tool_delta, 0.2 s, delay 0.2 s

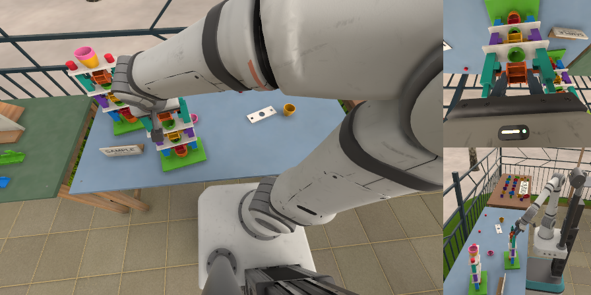R -179 391 344, -15 87 47, -95 0 -30, 39. Base. Camera 704, 0 87 49, 100 0 0

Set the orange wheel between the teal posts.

R509500515500500500492
